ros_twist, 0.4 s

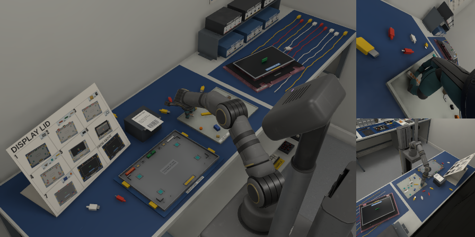R 587 -265 5, 0 0 -100, 28 -96 0, 1, tips 15 29 90, 16 48 92, 6 37 53. Base. Camera -203 731 1169, 48 -55 -68, -76 -65 0

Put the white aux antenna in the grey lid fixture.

twist: {linear: {x: 0.001, y: 0.001, z: 0.084}, angular: {x: 0.00, y: 0.00, z: 0.54}}
gripper: {position: 0.000}
thumb: {thumb_x: 0.000, thumb_y: 0.000, thumb_z: 0.000}
index: {index_x: 0.000, index_y: 0.000, index_z: 0.000}
middle: {middle_x: 0.000, middle_y: 0.000, middle_z: 0.000}
cmd_vel: {linear: {x: 0.000, y: 0.000}, angular: {z: 0.000}}
